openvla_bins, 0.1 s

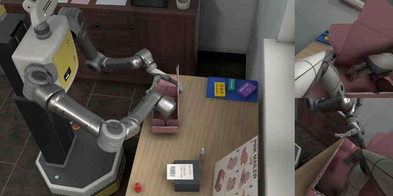R 97 82 1906, 7 63 77, 10 -78 62, 104, tips 9 -10 132, 25 112 135, 7 114 135, -11 43 71. L 89 -18 1951, 1 100 -8, -99 0 -12, 104, tips 6 40 114, 25 -142 112, 6 -143 112, -11 -143 108. Base. Camera 2259, -6 -65 -76

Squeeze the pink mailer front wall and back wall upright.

128 128 128 128 128 128 227 128 128 128 128 128 128 128 127 128 128 128 128 129 128 127 127 127 130 255 128 128 128 128 128 128 128 128 128 128 128 128 128 128 128
